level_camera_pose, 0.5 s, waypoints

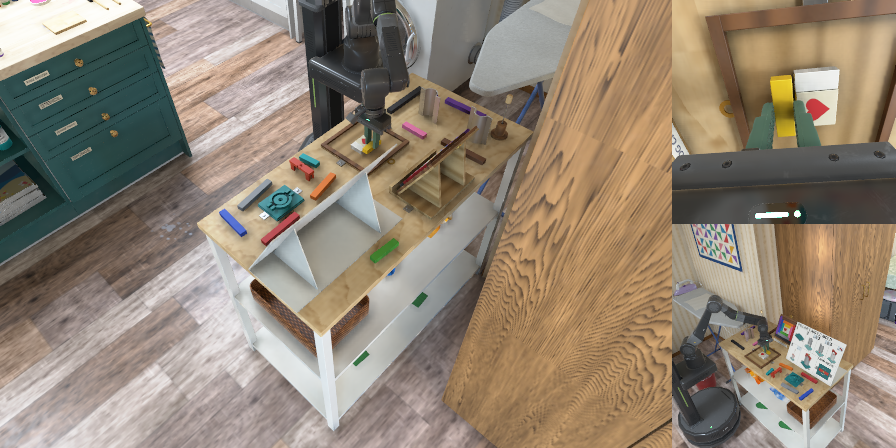R 78 1063 1198, 0 100 0, -72 0 70, 21. Base. Camera 1949, -3 78 63, 100 4 0
R520766549500600500428500570021 B500500500

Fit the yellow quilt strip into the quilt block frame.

R519768550500600500428500570015
